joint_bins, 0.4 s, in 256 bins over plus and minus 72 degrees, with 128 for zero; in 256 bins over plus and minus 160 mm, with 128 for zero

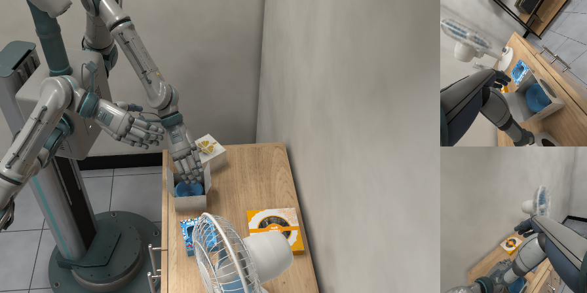R joints 151 88 88 141 58 101 -94, 398 -194 368, 55 60 -58, 74 -67 2, 93, tips 15 -10 122, 21 103 119, 4 105 123, -13 105 119, -28 101 98. L joints 168 -12 36 112 36 -12 -61, 462 -116 127, 30 12 -95, -40 92 -1, 93, tips 15 18 118, 21 -111 114, 4 -113 119, -13 -114 115, -28 -109 93. Torso joints 685. Camera 785 -1016 1198, -17 67 -72, 97 23 -1

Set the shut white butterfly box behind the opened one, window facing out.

128 128 128 128 128 128 128 255 128 128 128 128 128 128 128 128 128 128 128 128 128 128 128 131 137 131 135 57 132 197 255 128 128 128 128 128 128 128 128 128 128 128 128 128 128 128 128
